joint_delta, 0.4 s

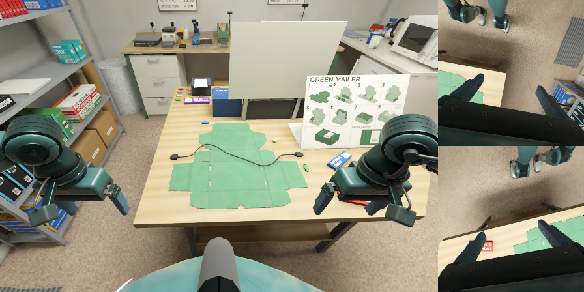R joints 72 76 -75 133 -95 91 -123, 321 -286 170, 0 0 -100, 1 100 0, 110. L joints 68 74 -72 134 84 -92 58, 322 275 169, 0 0 -100, 0 100 0, 110. Torso joints 477. Base. Head 0 43. Camera 112 -1 560, 73 0 -68, 0 -100 0

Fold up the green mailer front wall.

R501499500502500501502500 L500502500501500501499500 B496454507
